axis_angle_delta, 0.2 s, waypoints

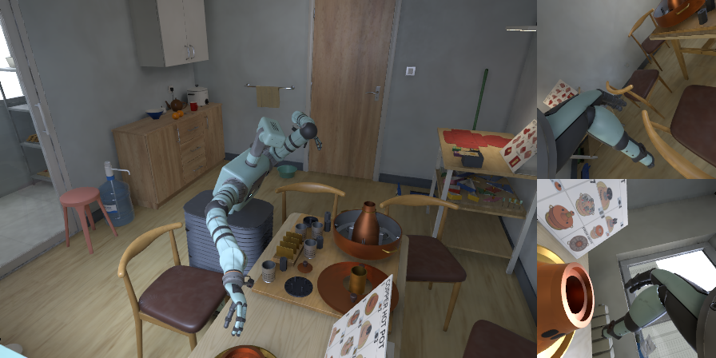R 519 -895 917, 1 -71 -71, 71 -50 50, 71, tips 13 -3 105, 18 80 106, 4 81 105. L 349 446 975, 0 1 -100, -100 9 0, 81, tips 13 10 103, 18 -89 104, 3 -90 105. Base. Camera 876 -1447 1658, -36 83 -42, 92 39 -1

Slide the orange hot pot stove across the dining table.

right position: -0.1 0.0 -3.1; rotation: 0.78 0.49 0.39 0.1; gripper: 5.1; thumb: 0.0 1.2 0.0; index: 0.0 -1.1 0.0; middle: 0.0 -1.2 0.0
left position: 0.0 0.0 0.0
base: 0.0 0.0 0.0
